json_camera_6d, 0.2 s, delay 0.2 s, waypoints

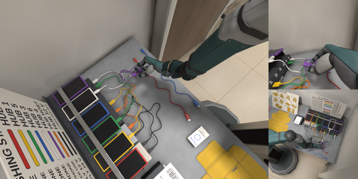R 12 -79 671, -73 47 49, -36 -88 30, 5, tips 15 32 125, 16 58 126, 7 45 62. Base. Camera 719, -5 -31 -95
{"arm": {"position": [0.012, -0.079, 0.671], "rotation": [-0.576, -0.046, -0.816, -0.358, -0.883, 0.302], "gripper": 0.005, "thumb": [0.015, 0.032, 0.125], "index": [0.016, 0.058, 0.126], "middle": [0.007, 0.045, 0.062]}, "base": [0.000, 0.000, 0.000]}

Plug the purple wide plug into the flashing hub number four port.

{"arm": {"position": [-0.021, -0.104, 0.646], "rotation": [-0.659, 0.048, -0.751, -0.405, -0.864, 0.300], "gripper": 0.000, "thumb": [0.017, 0.048, 0.120], "index": [0.019, 0.041, 0.121], "middle": [0.007, 0.045, 0.063]}, "base": [0.000, 0.000, 0.000]}
